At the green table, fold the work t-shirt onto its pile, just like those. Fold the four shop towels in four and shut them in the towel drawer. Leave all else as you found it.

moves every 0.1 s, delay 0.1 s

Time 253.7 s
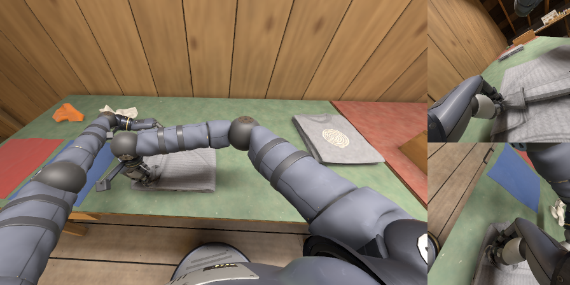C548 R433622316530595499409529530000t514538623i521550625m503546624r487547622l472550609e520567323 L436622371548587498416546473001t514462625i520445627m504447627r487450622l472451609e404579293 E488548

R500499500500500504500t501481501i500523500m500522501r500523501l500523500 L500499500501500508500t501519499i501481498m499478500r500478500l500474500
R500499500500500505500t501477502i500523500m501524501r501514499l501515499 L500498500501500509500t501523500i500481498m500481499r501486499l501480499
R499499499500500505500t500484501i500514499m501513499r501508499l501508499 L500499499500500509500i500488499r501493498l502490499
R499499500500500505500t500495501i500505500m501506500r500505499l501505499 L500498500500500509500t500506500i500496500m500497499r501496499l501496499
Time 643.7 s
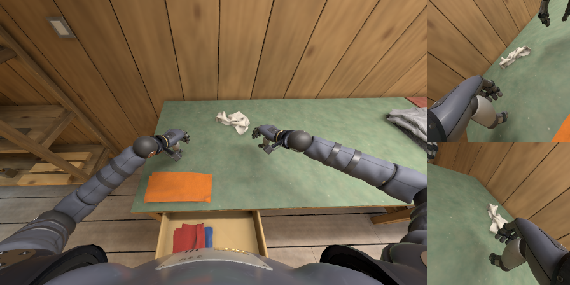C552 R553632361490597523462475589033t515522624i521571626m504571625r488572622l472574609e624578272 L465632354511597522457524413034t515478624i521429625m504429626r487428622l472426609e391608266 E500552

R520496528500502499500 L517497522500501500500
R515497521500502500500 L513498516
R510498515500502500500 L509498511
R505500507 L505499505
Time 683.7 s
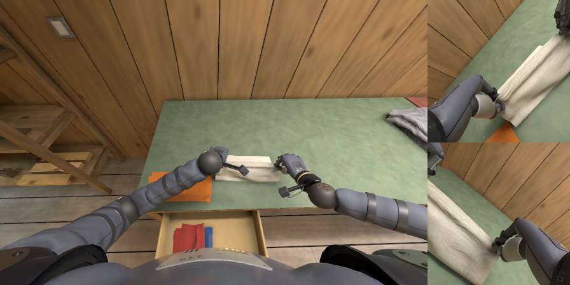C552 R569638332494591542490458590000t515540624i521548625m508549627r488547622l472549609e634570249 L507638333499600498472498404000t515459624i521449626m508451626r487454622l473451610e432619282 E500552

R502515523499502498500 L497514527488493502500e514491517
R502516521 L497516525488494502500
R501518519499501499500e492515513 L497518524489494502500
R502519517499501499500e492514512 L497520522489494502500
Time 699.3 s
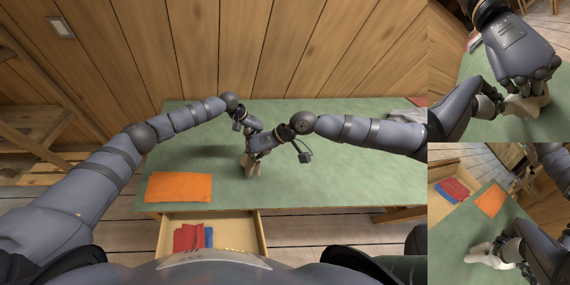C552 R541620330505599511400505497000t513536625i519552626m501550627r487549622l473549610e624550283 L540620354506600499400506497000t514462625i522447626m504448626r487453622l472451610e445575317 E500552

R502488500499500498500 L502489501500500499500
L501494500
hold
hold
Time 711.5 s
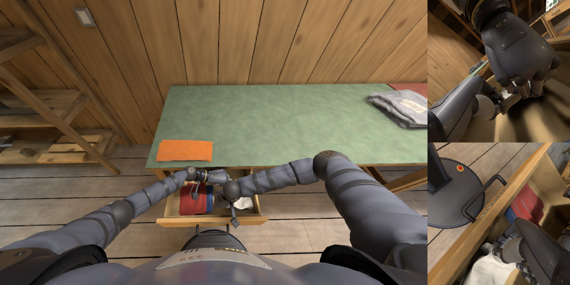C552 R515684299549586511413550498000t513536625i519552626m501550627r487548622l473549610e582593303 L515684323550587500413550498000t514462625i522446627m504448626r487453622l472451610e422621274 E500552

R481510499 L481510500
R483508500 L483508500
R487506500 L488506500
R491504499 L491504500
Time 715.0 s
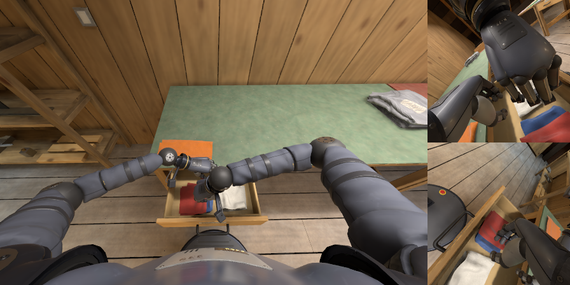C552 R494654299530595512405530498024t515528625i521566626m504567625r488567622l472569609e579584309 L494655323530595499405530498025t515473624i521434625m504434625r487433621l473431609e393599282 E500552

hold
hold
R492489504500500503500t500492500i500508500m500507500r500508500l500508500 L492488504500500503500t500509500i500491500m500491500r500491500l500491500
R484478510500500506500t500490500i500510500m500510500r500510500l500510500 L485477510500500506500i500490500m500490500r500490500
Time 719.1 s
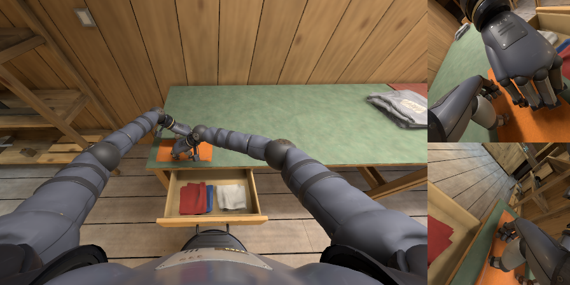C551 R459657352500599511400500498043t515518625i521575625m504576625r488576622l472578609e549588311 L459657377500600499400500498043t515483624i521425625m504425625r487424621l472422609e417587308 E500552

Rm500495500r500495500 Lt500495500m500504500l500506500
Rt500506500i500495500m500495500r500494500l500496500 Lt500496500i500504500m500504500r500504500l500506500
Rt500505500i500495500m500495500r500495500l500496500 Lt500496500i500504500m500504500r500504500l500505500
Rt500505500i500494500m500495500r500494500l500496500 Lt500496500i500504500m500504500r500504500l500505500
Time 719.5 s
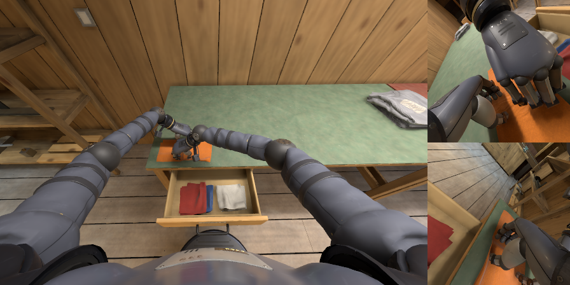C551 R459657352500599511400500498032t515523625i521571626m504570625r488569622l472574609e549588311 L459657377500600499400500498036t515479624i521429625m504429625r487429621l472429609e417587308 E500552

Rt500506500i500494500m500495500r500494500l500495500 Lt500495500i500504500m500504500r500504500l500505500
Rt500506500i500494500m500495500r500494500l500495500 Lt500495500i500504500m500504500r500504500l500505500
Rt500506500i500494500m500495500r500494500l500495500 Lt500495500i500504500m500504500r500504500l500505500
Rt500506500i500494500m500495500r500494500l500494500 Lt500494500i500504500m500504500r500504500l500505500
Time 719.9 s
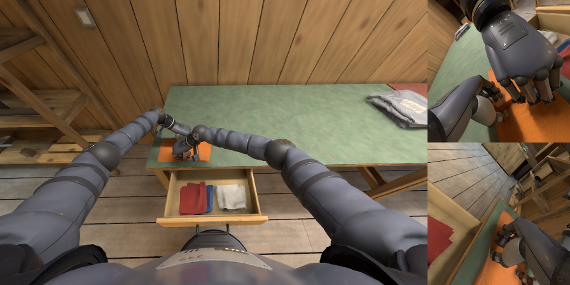C551 R459657352500599511400500498020t515529625i521565626m504564625r488562622l472568609e549588311 L459657377500600499400500498027t515476625i521434625m504434625r487434621l472436609e417587308 E500552

Rt500507499i500494499m500495500r500494500l500494500 Li500504500m500504500r500504500l500505500
Rt500507499i500493499m500495500r500494500l500494500 Lt500494499i500504500m500504500r500504500l500505500
Rt500506500i500494500m500495500r500494500l500494500 Lt500494499i500504500m500504500r500504500l500505500
Rt500505500m500495500r500494500l500494500 Lt500494500i500504500m500504500r500504500l500505500
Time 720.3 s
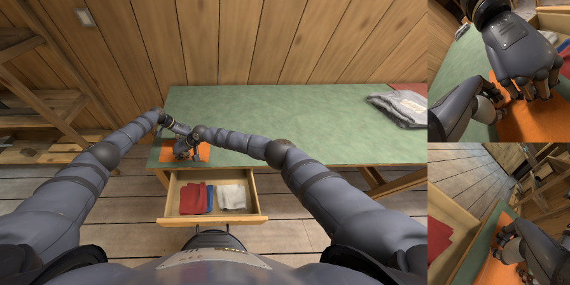C551 R459657352500599511400500498007t515535625i521558625m504558625r488555622l472561610e549588311 L459657377500600499400500498018t515471624i521438625m504439625r487439621l472442609e417587308 E500552

Rt501506500i500494500m500495500r500494499l500494500 Li500504500m500504500r500504500l500505500
Rt501508499i500492499m500494500r500494499l500494500 Lt500496500i500505500m500504500r500504500l501505500
Rt501509499i500496499m500494500l500494500 Lt500494500i500505500m500504500r500505500l501505500
Rt501504499m500493500l500495500 L499503500t500494500i500505500m500504500r500505500
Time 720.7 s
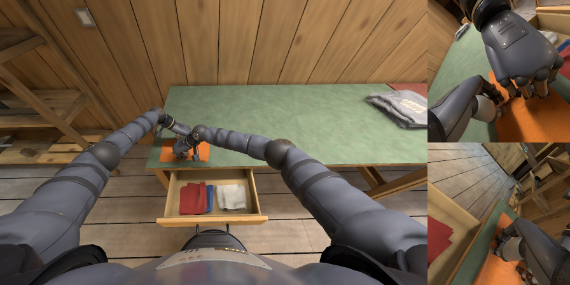C551 R459657352499599511400500498002t514537626i521555627m503552626r488548622l472552610e549588311 L459657377501600499400500498008t515466625i521443626m504444625r487444621l472449609e417587308 E500552

Rt501512496i499491497m501496498 Lt500494500i500506500m500505501r500505500
Rt503525490i499484494m501493495 Lt500497499i500507499m500505500r500505500l500501500
Rt505537483i498478491m501491494 Li500509498m500506499r500505500
Rt505539480i498477490m501489494 Li500504499m500507499
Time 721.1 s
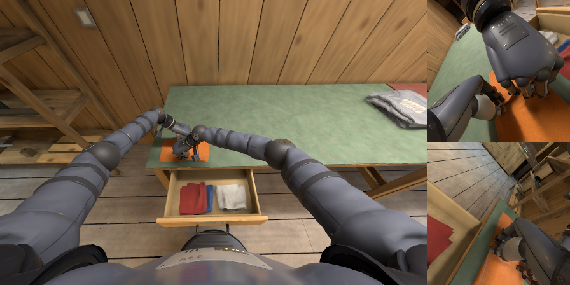C551 R459657352500599511400500498000t514538626i522554626m503552626r488547622l472549610e549588311 L459657377501600499400501498005t515467625i521446626m504447626r487450622l473451609e417587308 E500552

Lt501488497i499507498m500503499
Lt502474492i499512495m500505497
Lt504463484i498519491m501508494
Lt504463482i498521490m501510494
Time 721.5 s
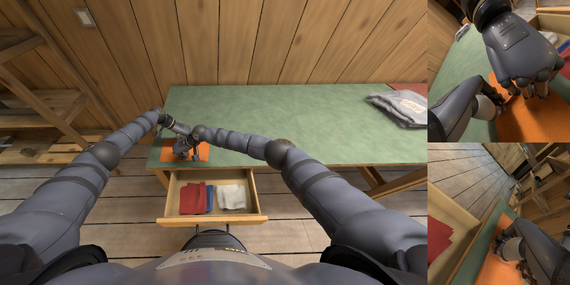C551 R459657352500599511400500498000t514538625i521553626m504552626r488547622l472549610e549588312 L459657377501600499400501498000t516462625i522446627m504447626r487452621l473451609e417587308 E500552

hold
hold
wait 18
R501499500e501495503 L498499500
R501493500 L498493500
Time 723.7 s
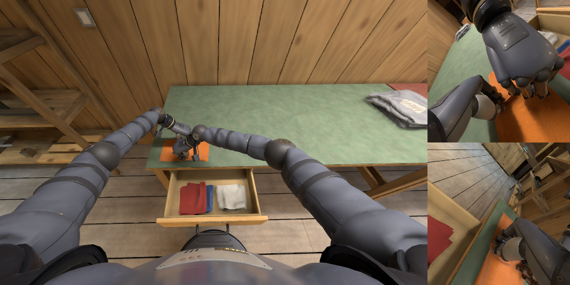C551 R459657352500599511400500498000t514538625i521553626m504552626r488547622l472549610e549587312 L459656376501600499400501498000t515461624i521446627m504447626r487452621l473451609e416587308 E500552

R501485501 L498486501
R500479500m501489494 L499480500
R500476499 L500476499
R501477499 L501476499e489488501
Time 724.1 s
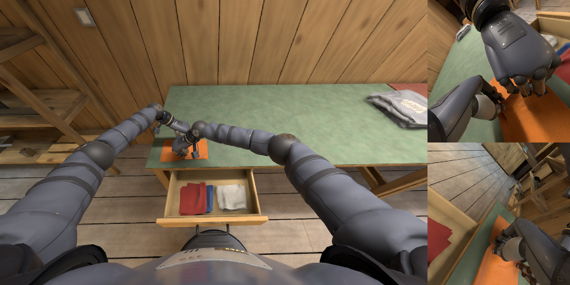C552 R459650352500599511400500498000t514538625i521552626m504552626r488547622l472549610e551584313 L459650376500600498400500498000t515461624i521446627m504447626r487452621l473451609e413585307 E500552

R501477500 L500477500
R501478500 L501478500
R501480499 L501480499
R501482499 L501482499
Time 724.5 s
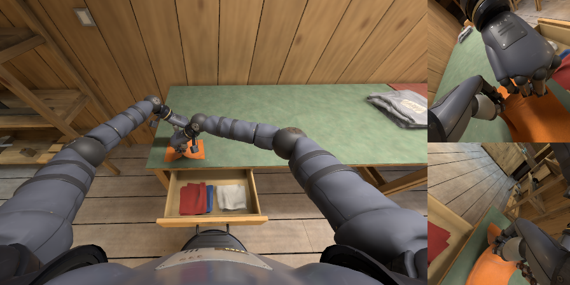C552 R460640352500599511400500498000t514538625i521552626m504552626r488547622l472549610e554579315 L459640376500600499400500498000t516461624i521446627m504447626r487452621l473451609e408580307 E500552

R501487499 L501486499
R500491499 L501490500
R500495499
L500499500
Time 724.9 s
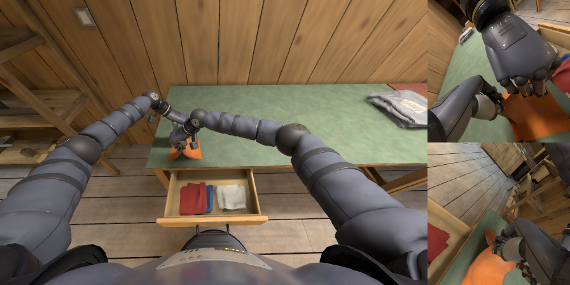C552 R460636351500599511400500498000t514538625i521552626m504552626r488547622l472549610e555577316 L460636376500600499400500498000t516461624i521446627m504447626r487452621l473451609e407579307 E500552

hold
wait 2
R502491499 L502491499
R504481497e508488504 L504480497
R507470495e514482505 L506470494
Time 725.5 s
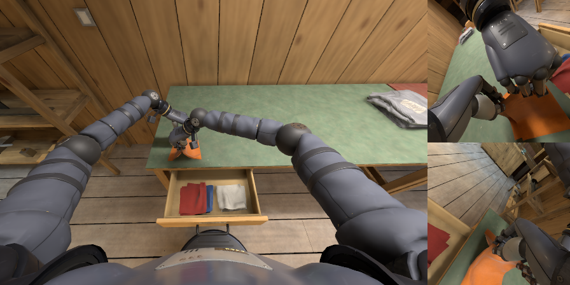C552 R460634351500599511400500498000t514538625i521552626m504552626r488547622l472549610e556576316 L460634375500600498400500498000t516461624i521446627m504447626r487452621l473451609e407578307 E500552

R510466491e517480505 L510465491
R516468486 L516468486
R522475481 L522475481
R527485477499500499500 L526485477
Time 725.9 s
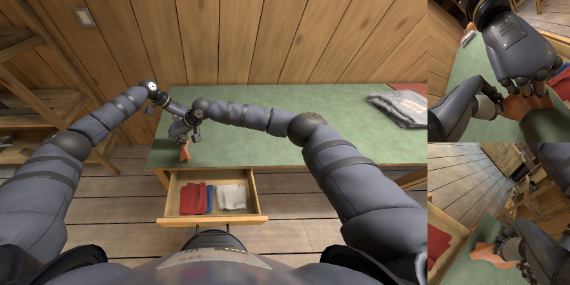C552 R464621348500599511400500498000t514538625i521552626m504552626r488547622l472549610e563568318 L464621372500600499400500498000t516461624i521446627m504447626r487452621l473451609e403574307 E500552

R529492474 L530492474500500498500e494499497
R530497472499499498500 L530497472
R530498472 L530497472500500498500
R531498473500500497500 L531498473499500497500
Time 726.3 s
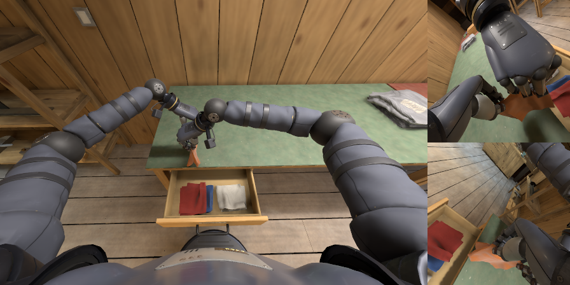C552 R476617337501599511400502498000t514538625i521552626m504552626r488547622l472549610e577566316 L476616361502600499400502498000t516461624i521446627m504447626r487452621l473451609e400573305 E500552

R532499474500500497500 L531499474499500497500
R532499475499500497500e529492489 L532499475500500497500
R533500476499500497500 L533499476500500497500
R534500477500500497500 L534500477500500497500
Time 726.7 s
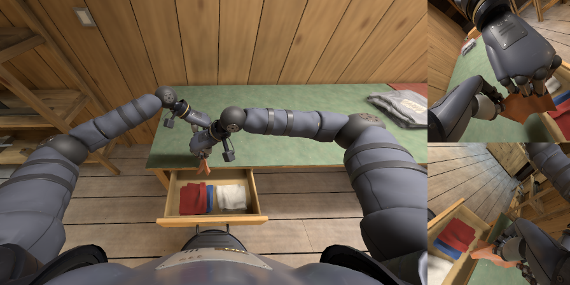C552 R490616326505599511400505498000t514538625i521552626m504552626r488547622l472549610e590564312 L489616350505600498400505498000t516461624i521446627m504447626r487452621l473451609e401576305 E500552

R534501478500500496500 L535501479500500497500
R535502480499500496500 L536502480500500496500
R535502481499500497500 L536503481500500496500
R536504481500500496500 L535504481500500497500e517505506
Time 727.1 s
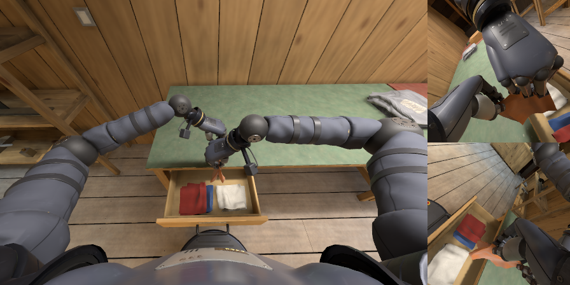C552 R505616317510599511401510498000t514538625i521552626m504552626r488547622l472549610e603562305 L504616341510599498401510498000t516461624i521446627m504447626r487452621l473451609e406579307 E500552

R536504482500500496500 L536504482500500497500
R537505483500500496500 L537504483501500496500
R537506485500500496500 L537505484500500495500
R537506487500500495500 L537505487500500495500
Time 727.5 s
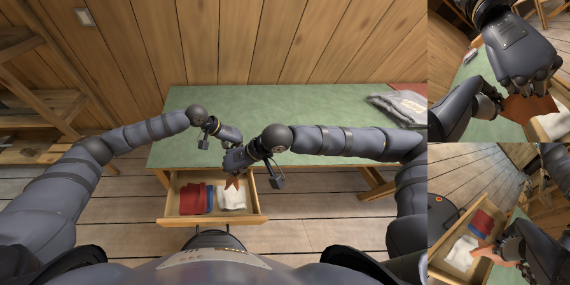C552 R520618309515598511401515498000t514538625i521552626m504552626r488547622l472549610e615561294 L520618333515599499401515498000t516461624i521446627m504447626r487452621l473451609e415582309 E500552

R538506488499500495500 L538507489500500496500
R539506490499500495500 L539507490500500496500
R539507492500500496500 L539507492500500495500
R539508494500500496500 L539507494501500495500
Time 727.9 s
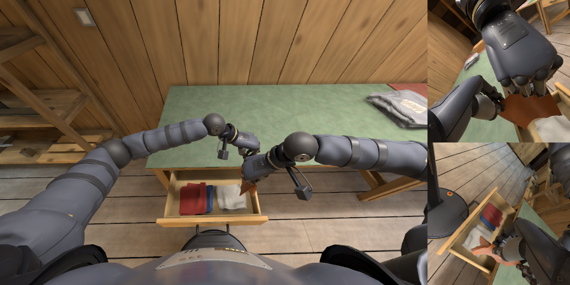C552 R539621303522597511403522498000t513538625i521552626m504552626r488547622l472549610e628558276 L539621328522598498402522498000t516461624i521446627m504447626r487452621l473451609e430588310 E500552

R539509495500500495500 L538508495501500495500e530507500
R538511495500500494500 L537511495500500495500
R536514496500500494500 L535515496500500494500
R529522497500500494500 L529523497501500493500
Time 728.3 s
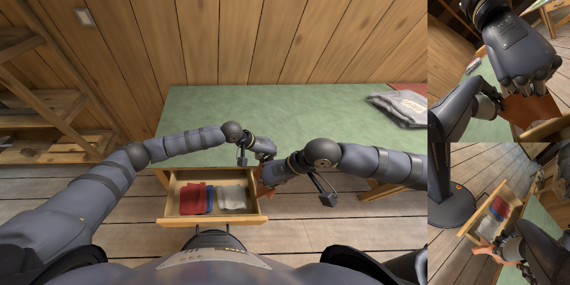C552 R554625301527595511404528498000t513538625i521552626m504552626r488547622l472549610e633556265 L553624326528596498404528498000t516461624i521446627m504447626r487452621l473451609e439591310 E500552

R521530498500500493500 L522530498501500493500
R513533499500500494500e497505506 L513533499500499494500
R506530500500500495500 L506530500500499496500
R502523501 L502524500500500497500
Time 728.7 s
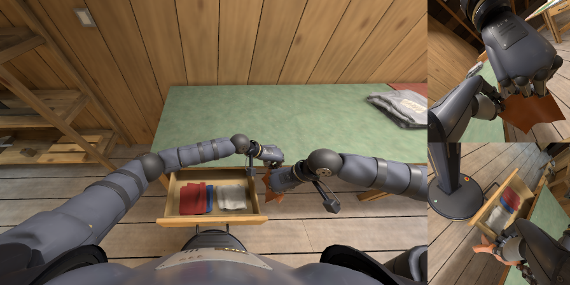C551 R564636300536593511407536498000t513538625i521552626m504552626r488547622l472549610e634557261 L563636325536593499407536498000t516461624i521446627m504447626r487452621l473451609e447598305 E500552

R500517499500500498500 L500517500501500498500
R500508499 L499508500
L499502500
hold
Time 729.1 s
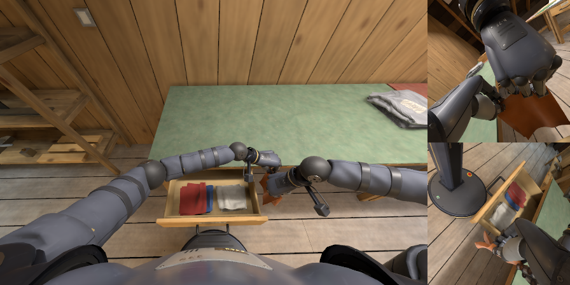C552 R565644300539591511408539498000t513538625i521552626m504552626r488547622l472549610e632560264 L564644325539592499408539498000t516461624i521446627m504447626r487452621l473451609e448602302 E500552

hold
R500500500
hold
hold
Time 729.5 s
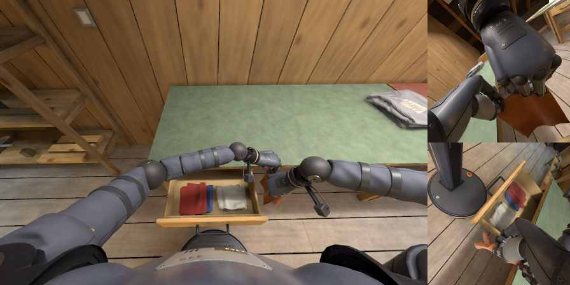C552 R565644300539591511408539498000t513538625i521552626m504552626r488547622l472549610e633560264 L564644325539592500408539498000t516461624i521446627m504447626r487452621l473451609e448602302 E500552

hold
hold
hold
hold
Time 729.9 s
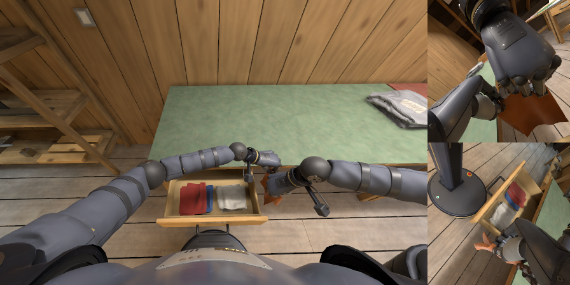C552 R565644300539591511408539498000t513538625i521552626m504552626r488547622l472549610e633560264 L564644325539592500408539498000t516461624i521446627m504447626r487452621l473451609e448602302 E500552

hold
hold
R499505500 L500505500500500499500
R498511500500500499500 L499511500
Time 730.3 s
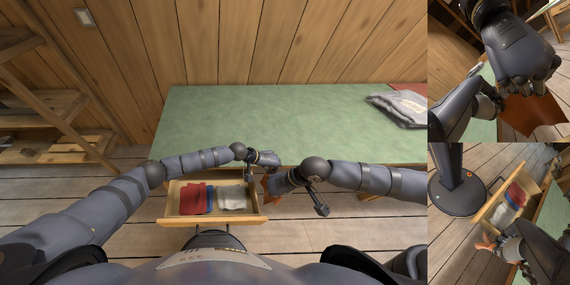C552 R565644300539591511408539498000t513538625i521552626m504552626r488547622l472549610e633560264 L564644325539592500408539498000t516461624i521446627m504447626r487452621l473451609e448602302 E500552

R496518499500500498500 L496518499500500498500
R493521499500500498500 L493521499500500497500
R489521499500500498500t506538481 L489522499500500497500
R485519499500500497500 L486519500500500497500
